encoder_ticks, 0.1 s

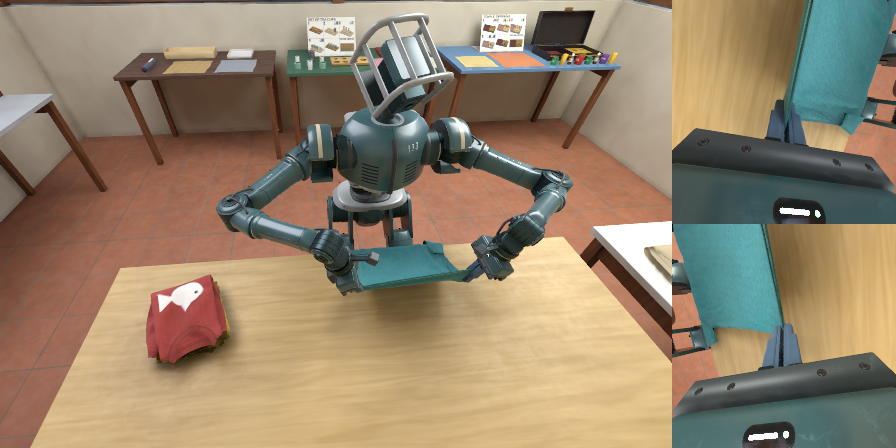R joints 78 51 -73 106 -79 82 -36, 434 -146 134, -7 40 -92, 100 1 -7, 3. L joints 78 52 -74 105 -78 84 -37, 436 164 132, -8 -37 -92, -100 -1 9, 3. Torso joints 344. Base. Camera 908 -269 842, -71 9 -70, 12 99 1
2934,2625,1213,3257,1154,2984,1643,3,2939,2643,1206,3244,1161,3002,1629,3,344,0,0,2048

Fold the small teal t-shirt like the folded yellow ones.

2921,2580,1196,3172,1143,2996,1605,3,2926,2600,1192,3159,1153,3010,1588,0,344,0,0,2048
